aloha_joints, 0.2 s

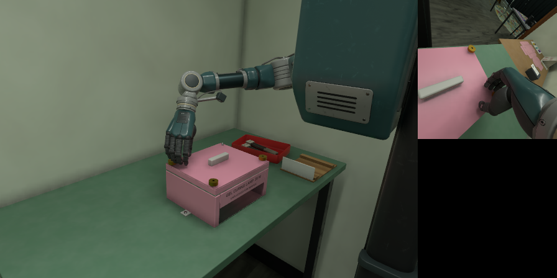R joints 64 30 -80 89 99 -71 -69, 462 8 945, 3 -4 -100, -50 87 -5, 37, tips 15 20 125, 21 73 126, 4 73 125, -12 75 122, -28 75 109. Torso joints 807. Camera -115 591 1322, 60 -71 -36, -76 -65 3
[1.111, 0.531, -1.396, 1.553, 1.724, -1.246, -1.203, 0.39, 0.015, 0.020, 0.125, 0.021, 0.073, 0.126, 0.004, 0.073, 0.125, -0.012, 0.075, 0.122, -0.028, 0.075, 0.109, 0.807]

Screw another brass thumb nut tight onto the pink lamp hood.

[1.137, 0.407, -1.378, 1.346, 1.745, -1.289, -1.280, 0.39, 0.015, 0.021, 0.124, 0.020, 0.072, 0.125, 0.004, 0.072, 0.125, -0.013, 0.073, 0.122, -0.028, 0.075, 0.109, 0.807]
